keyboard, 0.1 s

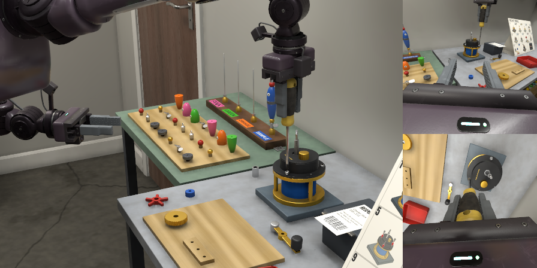R 161 456 1298, 0 100 0, 72 0 69, 33. L -226 533 1443, 98 0 -20, -20 0 -98, 49. Base. Camera 693, -1 36 93, 100 4 0

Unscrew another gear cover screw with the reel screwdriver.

R> s1 e12 x33
